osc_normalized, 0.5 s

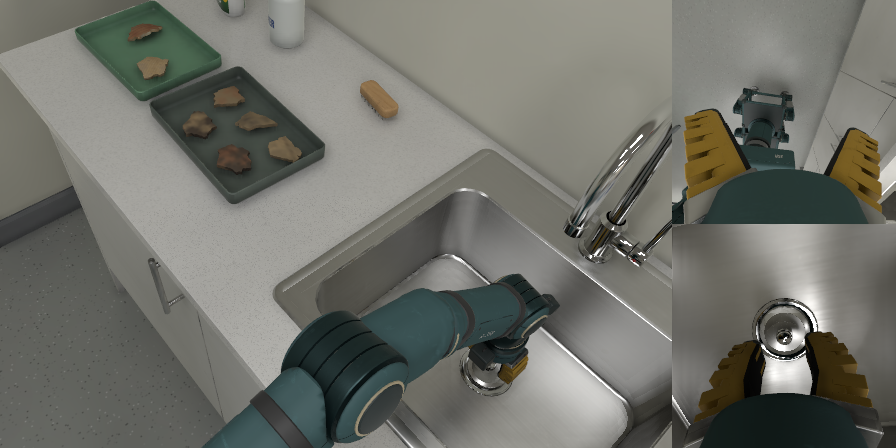R 51 -869 797, 0 -17 -99, -100 1 0, 42. L 530 -85 1124, 0 0 -100, 0 -100 0, 87. Camera -77 -352 1670, 44 -44 -78, -65 -75 6

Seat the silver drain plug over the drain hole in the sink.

[0.007, 0.366, 0.537, 0.000, 0.000, 0.000, 0.07, 0.000, 0.000, 0.000, 0.000, 0.000, 0.000, -1.00]
